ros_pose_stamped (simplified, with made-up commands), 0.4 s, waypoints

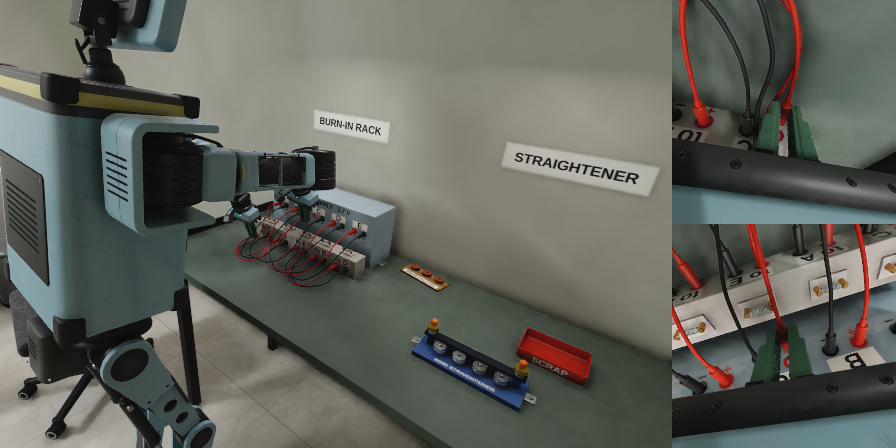R 595 -26 131, 31 12 -94, 1 99 13, 10. L 507 155 34, 32 -1 -95, 0 100 -1, 10. Base. Camera -308 -830 641, 74 54 -40, 61 -79 7
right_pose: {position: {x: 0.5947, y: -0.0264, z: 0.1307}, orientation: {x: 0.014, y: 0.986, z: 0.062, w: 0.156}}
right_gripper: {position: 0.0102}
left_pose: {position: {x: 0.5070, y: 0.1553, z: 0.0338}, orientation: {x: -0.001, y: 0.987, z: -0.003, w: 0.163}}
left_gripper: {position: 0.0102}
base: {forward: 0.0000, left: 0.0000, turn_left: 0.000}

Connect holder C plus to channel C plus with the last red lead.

right_pose: {position: {x: 0.5953, y: -0.0266, z: 0.1315}, orientation: {x: 0.015, y: 0.986, z: 0.062, w: 0.157}}
right_gripper: {position: 0.0002}
left_pose: {position: {x: 0.5073, y: 0.1555, z: 0.0347}, orientation: {x: -0.002, y: 0.987, z: -0.003, w: 0.163}}
left_gripper: {position: 0.0002}
base: {forward: 0.0007, left: -0.0001, turn_left: 0.000}
